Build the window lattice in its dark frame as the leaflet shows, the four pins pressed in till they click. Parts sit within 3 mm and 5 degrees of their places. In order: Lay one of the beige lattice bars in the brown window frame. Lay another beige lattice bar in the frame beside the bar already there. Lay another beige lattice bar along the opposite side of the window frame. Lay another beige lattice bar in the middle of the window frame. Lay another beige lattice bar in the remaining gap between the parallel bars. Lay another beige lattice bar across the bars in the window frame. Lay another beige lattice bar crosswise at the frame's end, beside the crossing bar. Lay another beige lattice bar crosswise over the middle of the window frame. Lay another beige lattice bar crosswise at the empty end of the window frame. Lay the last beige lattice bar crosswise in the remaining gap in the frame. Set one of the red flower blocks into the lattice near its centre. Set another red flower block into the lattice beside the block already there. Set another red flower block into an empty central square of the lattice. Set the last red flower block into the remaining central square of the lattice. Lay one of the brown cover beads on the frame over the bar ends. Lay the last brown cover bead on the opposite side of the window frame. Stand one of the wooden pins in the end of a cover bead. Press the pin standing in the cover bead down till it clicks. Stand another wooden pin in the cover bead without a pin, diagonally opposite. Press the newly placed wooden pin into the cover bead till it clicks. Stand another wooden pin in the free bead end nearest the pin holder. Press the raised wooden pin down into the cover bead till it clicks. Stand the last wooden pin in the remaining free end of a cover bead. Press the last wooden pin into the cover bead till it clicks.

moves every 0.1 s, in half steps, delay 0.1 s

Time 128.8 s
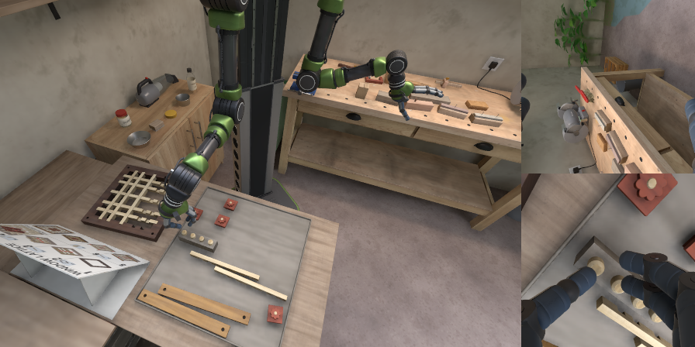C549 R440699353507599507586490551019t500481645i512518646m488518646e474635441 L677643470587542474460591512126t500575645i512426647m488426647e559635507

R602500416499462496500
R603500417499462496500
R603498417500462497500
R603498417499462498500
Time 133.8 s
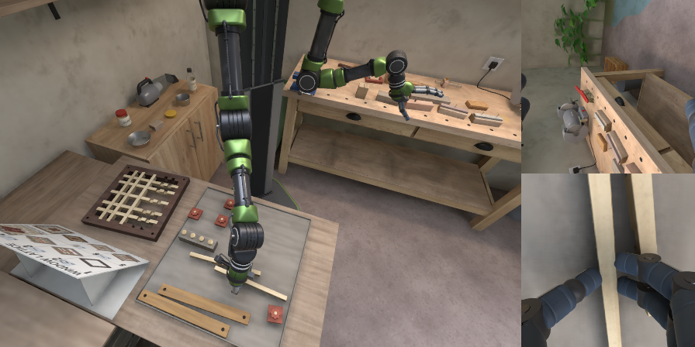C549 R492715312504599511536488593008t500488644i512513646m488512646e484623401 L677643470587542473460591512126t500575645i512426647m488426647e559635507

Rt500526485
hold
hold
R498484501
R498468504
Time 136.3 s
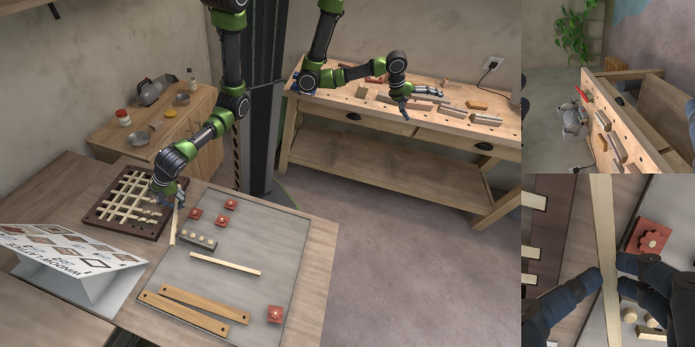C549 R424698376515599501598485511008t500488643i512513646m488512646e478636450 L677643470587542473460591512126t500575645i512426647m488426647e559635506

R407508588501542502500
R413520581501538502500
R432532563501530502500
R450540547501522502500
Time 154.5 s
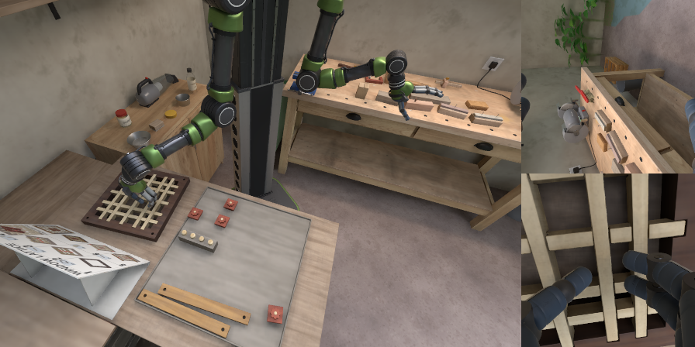C549 R393707383510599500597490478030t500476645i512522646m488523647e466634438 L677643470587542473460591512126t500575645i512426647m488426647e559635507

R578478490498504501500
R604490487498506501500
R617496484498508501500
R626498483498508501500
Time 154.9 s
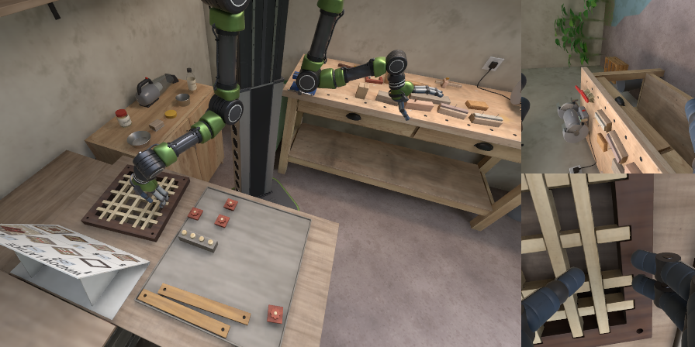C549 R407704381509600499596491475039t500472645i512527646m488527647e472635443 L677643470587542474460591512126t500575645i512426647m488426647e559635507

R626500483498508501500
R620500482498508501500
R612500484
R594506487499506498500
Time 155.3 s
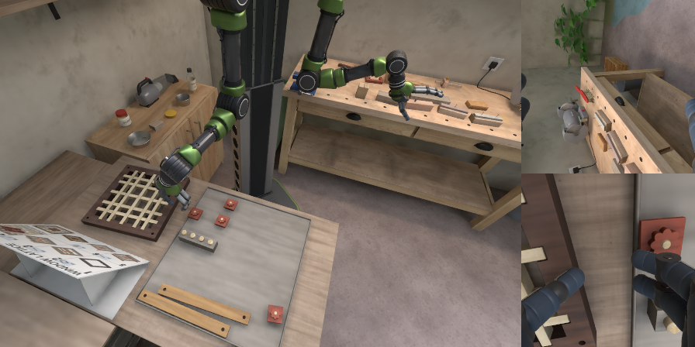C549 R428704378507600498595493471039t500472645i512527646m488527647e478636450 L677643470587542474460591512126t500575645i512426647m488426647e559635507

R574510490499504498500
R548516493
R526516497
hold
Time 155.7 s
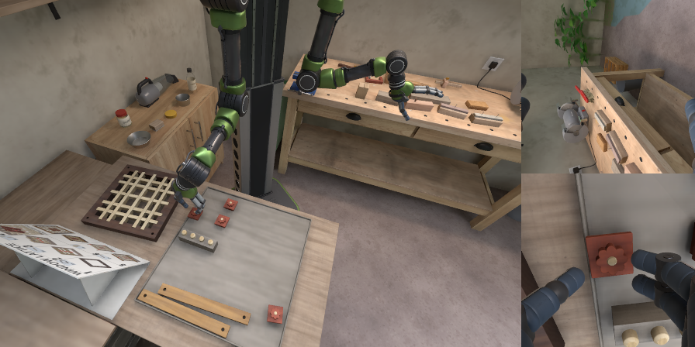C549 R441706376507600498595493468039t500472645i512527646m488527647e478635454 L677643470587542473460591512126t500575645i512426647m488426647e559635507

R503506500
hold
hold
hold
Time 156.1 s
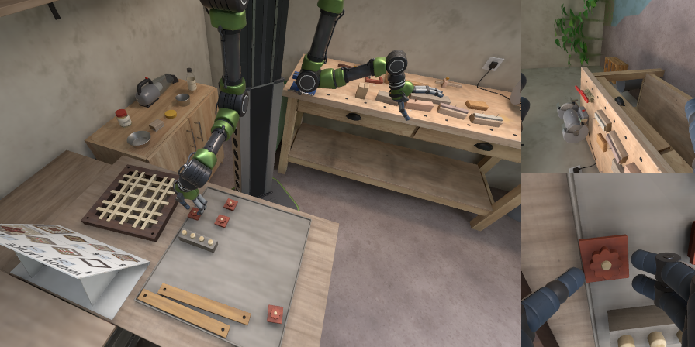C549 R442707376508600498595492468039t500472645i512527646m488527647e478635454 L677643470587542473460591512126t500575645i512426647m488426647e559635507

R498504501
R498510501
R498516501
R498520501
R500518503
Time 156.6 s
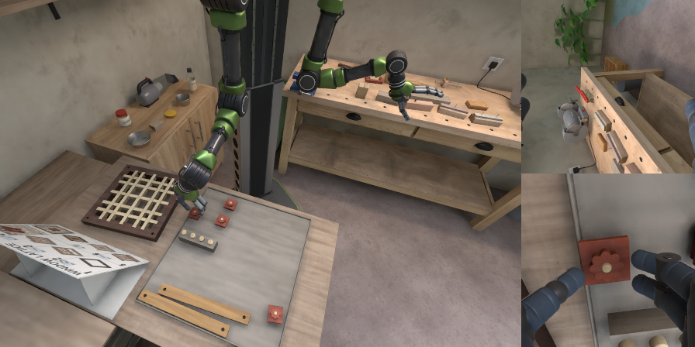C549 R441709376508600498595492469039t500472645i512527646m488527647e478635453 L677643470587542473460591512126t500575645i512426647m488426647e559635507

R500516503
hold
R498506501
hold
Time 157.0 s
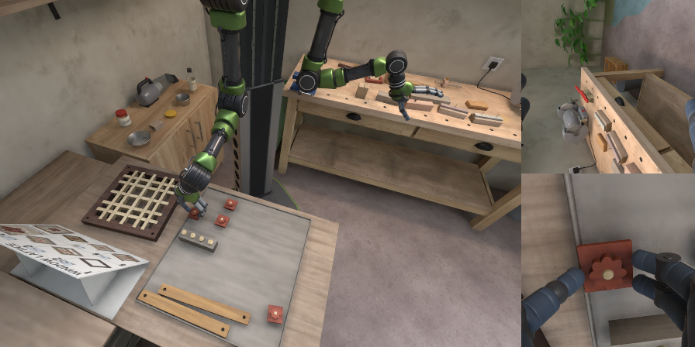C549 R441712376508600498595492469039t500472645i512527646m488527647e478635453 L677643470587542473460591512126t500575645i512426647m488426647e559635506

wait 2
Rt500504500i500496500m500496500
Rt500505500i500495500m500495500
Rm500495500
R501500502t500505500i500495500m500495500
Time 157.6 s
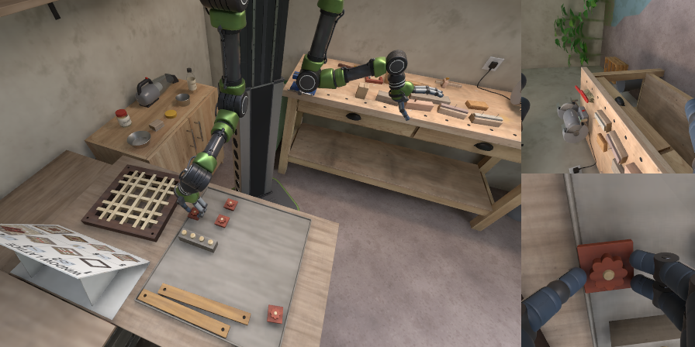C549 R441712376508600498595492468034t500474645i512525646m488525647e478635453 L677643470587542473460591512126t500575645i512426647m488426647e559635507

Rt500505500i500495500m500495500
Ri500495500m500495500
Rt500501500i500501500m500498500
Rt500505498i500496498m500496498
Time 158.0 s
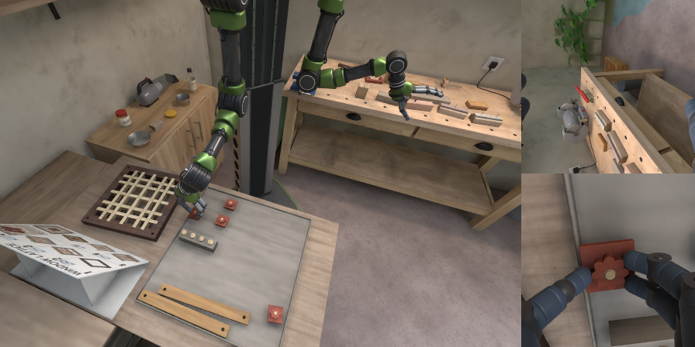C549 R441712376507600498595492468026t500478646i512521647m488520647e478635453 L677643470587542473460591512126t500575645i512426647m488426647e559635507

Rt500511496i500492497m500492497
Rt500515494i500488496m500489496
hold
hold
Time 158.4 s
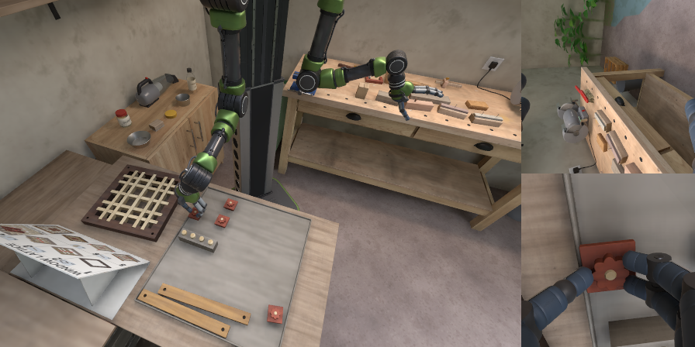C549 R442712376508600498595492469024t500479645i512520646m488520646e478635453 L677643470587542473460591512126t500575645i512426647m488426647e559635507

R498486501
R497472502
R489454506
R474444513
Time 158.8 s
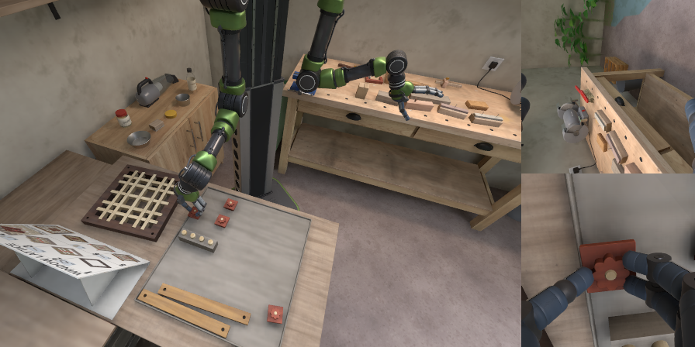C549 R441709376508600498595492468024t500479645i512520646m488520646e478635453 L677643470587542473460591512126t500575645i512426647m488426647e559635507

R444450523500498503500
R415464534500496503500
R395482541
R386492546501496502500
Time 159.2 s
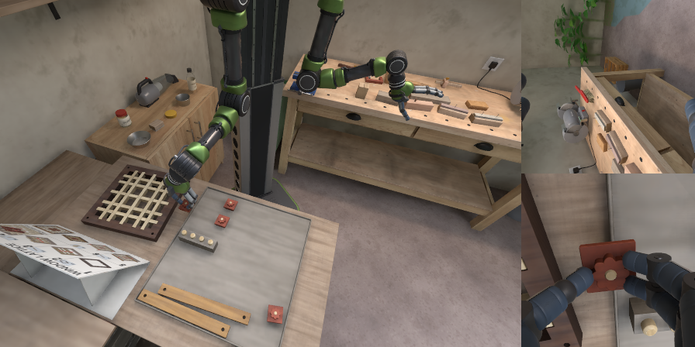C549 R431701380507600497595492470024t500479645i512520646m488520646e479635454 L677643470587542473460591512126t500575645i512426647m488426647e559635506

R383498546501494502500
R383500546
R385500547500494503500
R385500547501494504500
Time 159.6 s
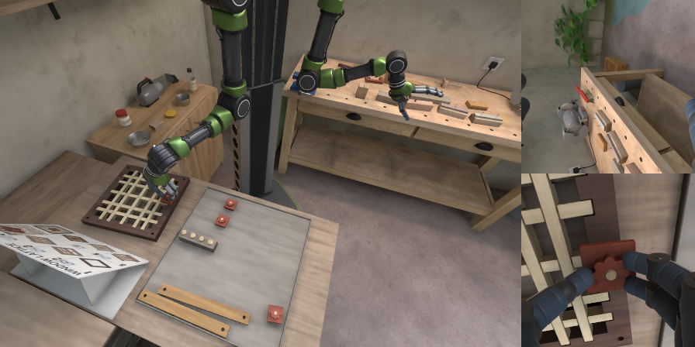C549 R411701388507600498596492472024t500479645i512520646m488520646e479635451 L677643470587542473460591512126t500575645i512426647m488426647e559635506

R385498547
R386498546501496504500
R389498543500496503500
R397500540501496502500
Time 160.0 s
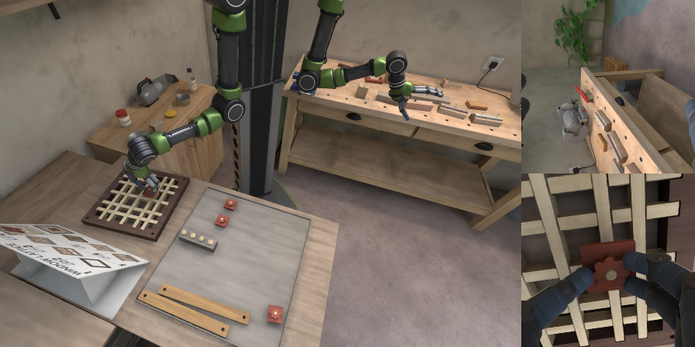C549 R391701395506600498597494475024t500479645i512520646m488520646e474636445 L677643470587542473460591512126t500575645i512426647m488426647e559635506

R413504535501496502500
R433510527
R458514520500498503500
R479514512
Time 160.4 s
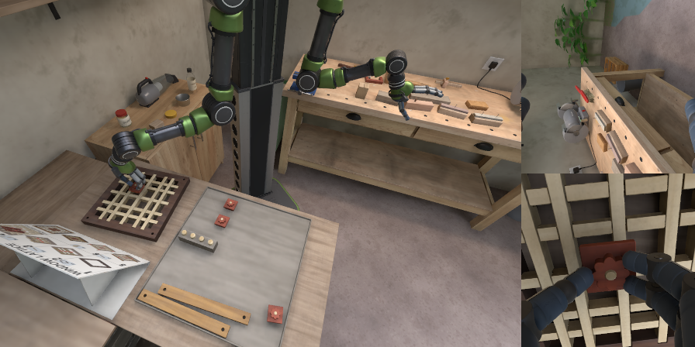C549 R377702401506600499597494477024t500479645i512520646m488520646e465635441 L677643470587542473460591512126t500575645i512426647m488426647e559635506

R491510505
hold
hold
hold
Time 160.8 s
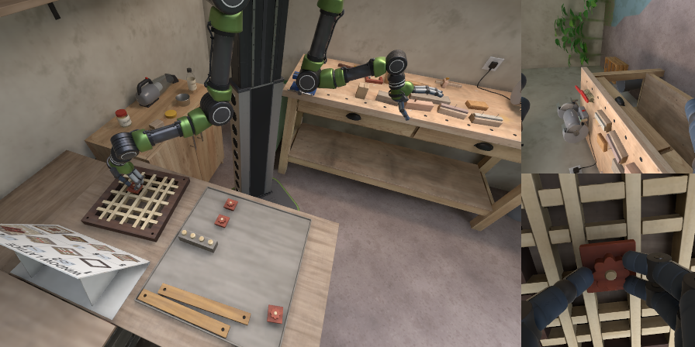C549 R375704402505600498597495478024t500479645i512520646m488520646e463634440 L677643470587542473460591512126t500575645i512426647m488426647e559635506

hold
hold
hold
R504498502
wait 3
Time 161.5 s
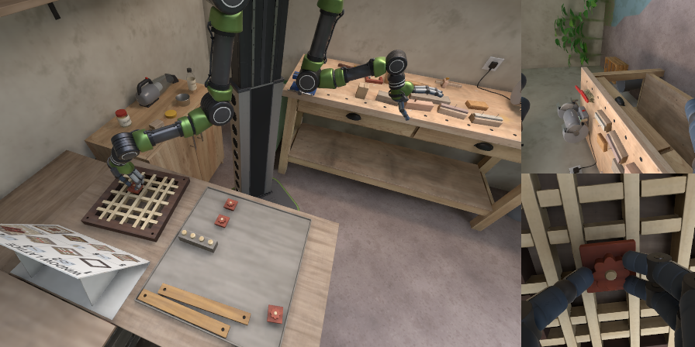C549 R375704402505600498597495478024t500479645i512520646m488520646e464634441 L677643470587542473460591512126t500575645i512426647m488426647e559635507

hold
R498500501
R497502500
R497506500502500499500
R499508498
R500512500
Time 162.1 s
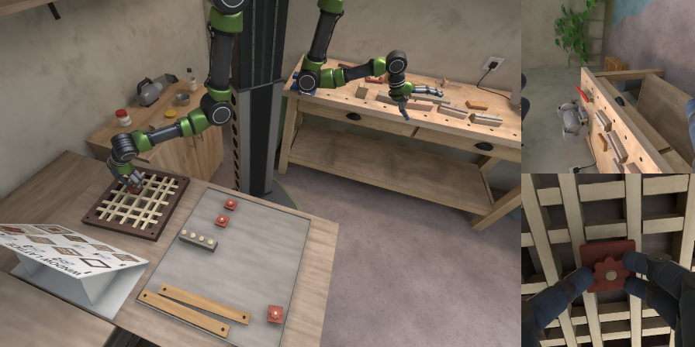C549 R375705401505600499597495478024t500479645i512520646m488520646e463634440 L677643470587542473460591512126t500575645i512426647m488426647e559635507

R501512502
R500512503
R500512503
R500512503
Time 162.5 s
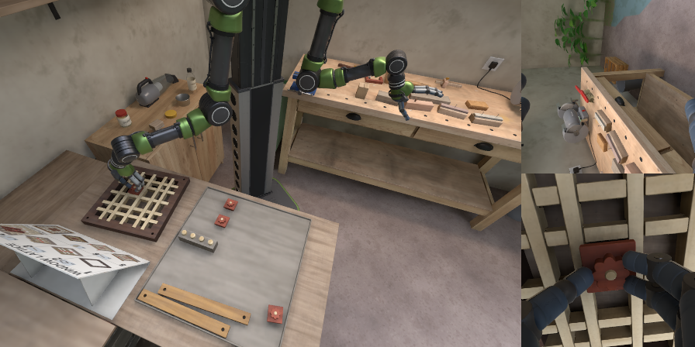C549 R375707401506600499597494478024t500479645i512520646m488520646e462634440 L677643470587542473460591512126t500575645i512426647m488426647e559635506

R501512502
R500508500
hold
R501502502
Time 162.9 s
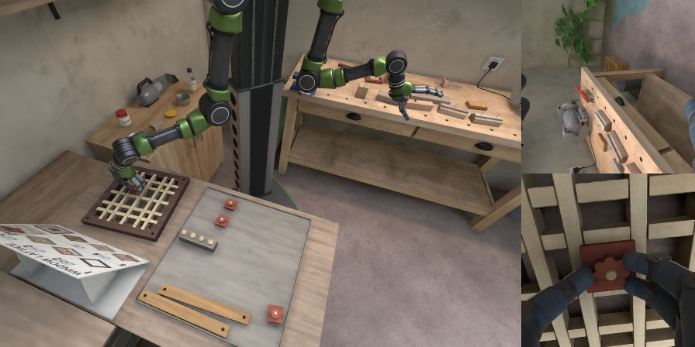C549 R375709401506600499597494478024t500479645i512520646m488520646e462634440 L677643470587542473460591512126t500575645i512426647m488426647e559635506

R501502502
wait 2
Rt500507498i500494498m500494498
Rt500499500i500499500m500499500
R501500502t500498500i500502500m500502500
Rt500497500i500503500m500503500
Rt500496500i500504500m500504500
Rt500495500i500505500m500506500
Rt500494500m500507500
